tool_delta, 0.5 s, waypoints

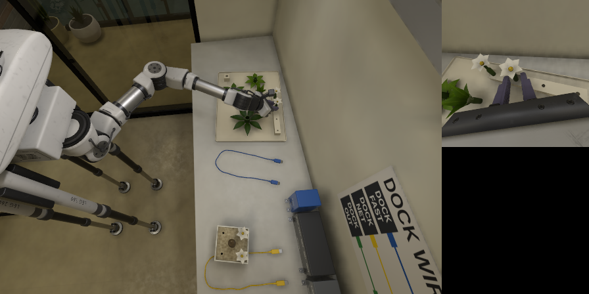R 206 853 616, 71 63 33, 41 1 -91, 23. Base. Camera 906, -5 90 43, 100 5 0

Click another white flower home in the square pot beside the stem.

R502500514500500500500 B500500500
